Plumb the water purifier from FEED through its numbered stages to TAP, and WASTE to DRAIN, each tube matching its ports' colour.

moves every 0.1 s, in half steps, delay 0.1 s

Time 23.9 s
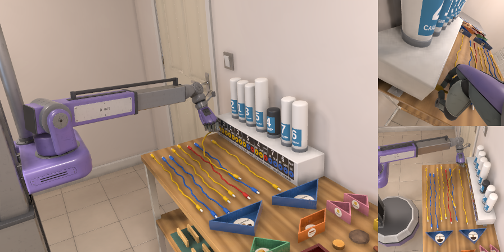C521 R513682670512598518535513407000t516540604i519559603m507532578r492529570l484531561e477626668

Rm500499496r500499496
R514504509t507525477m500499496r500499496l500500498
Rr500500496l500501499
R511502511m500500497
hold
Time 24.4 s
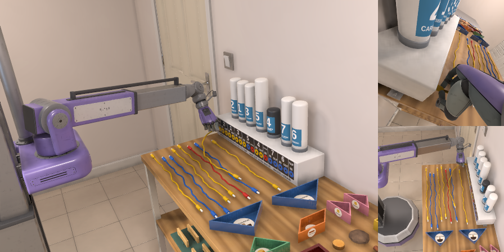C521 R513682670513598518531513406000t515540604i519559603m507531572r492528565l483531557e477626668

R512502509r500500498
R506502502500494500500t506519484i504482487m500501503r500501502l500500502
R501500496500488500500t503503494i501494497m500503510r500501506l500500508
R498498495t502493500i499504502m500502509l500500510
R495498496t501490500i499506503r499502510l499501510
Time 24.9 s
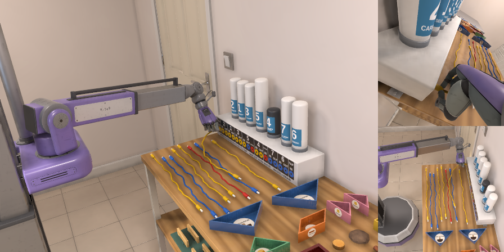C521 R513682669512597519536513407000t516538604i519559603m507533579r492529571l483531563e476626667

R487496495501496496500t501491501i499507503m500501503r499502507
R478494490504494491500t501495500m499501503l500501505
R471490485505494487500t501499500i500501500
R470488482506494485500t500501500m500501503
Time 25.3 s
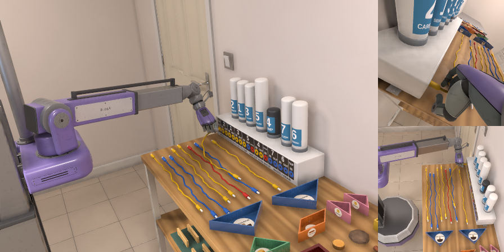C521 R510682669515597520538513409005t518530604i518566606m506534583r491531578l482532569e472626665

R479490488t500501500m500501503
hold
Rm500501502
hold
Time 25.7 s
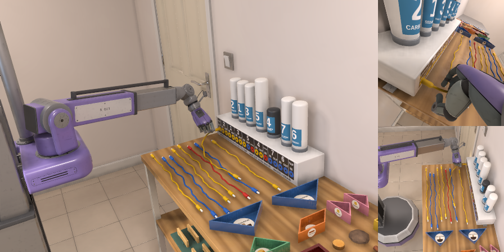C521 R507680667520595523541513410005t518531604i518565605m506535586r491531578l482532570e465626661

Rm500501501
R497494497t500499500i500501500
R492488493
R485478484500502500500
R482472468500508500500
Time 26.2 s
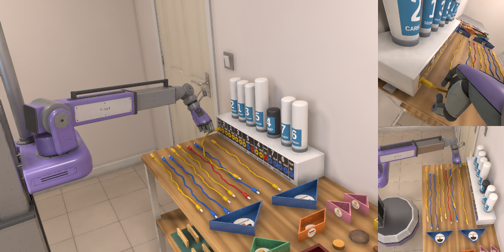C521 R506679666520595522541513410006t518530604i518566605m506536587r491531578l482532570e464624660

R487470444500520500500
R495474417500532500500
R509480392500544500500
R520490373500554500500
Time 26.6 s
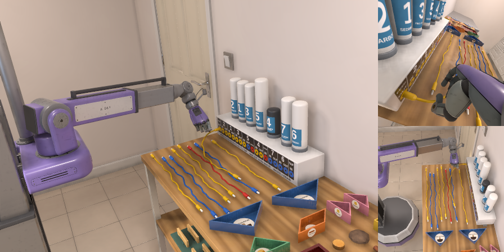C521 R504674655523595519527513405006t518530604i518566605m506536587r491531578l482532570e464621655

R528496363498562499500
R531500360497564501500
R532500358497564501500
R534498359497564501500
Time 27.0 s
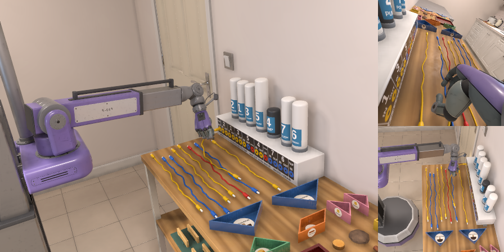C521 R511674626529595507483513402006t518530604i518566605m506536587r491531578l482532570e477620635

R533498356498564499500
R534500359497564501500
R533506361497562501500
R532514365497562501500
